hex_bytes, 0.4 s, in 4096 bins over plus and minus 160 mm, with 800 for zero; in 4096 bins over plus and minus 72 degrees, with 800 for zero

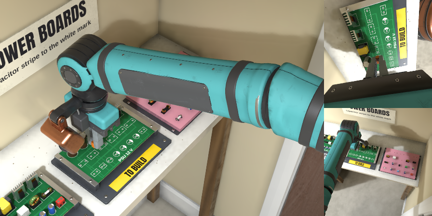R -119 825 671, 0 100 0, 78 0 -63, 8. Camera 873, 2 73 68, 100 -3 0

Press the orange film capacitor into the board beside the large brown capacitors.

6BE80388B800800800FF3
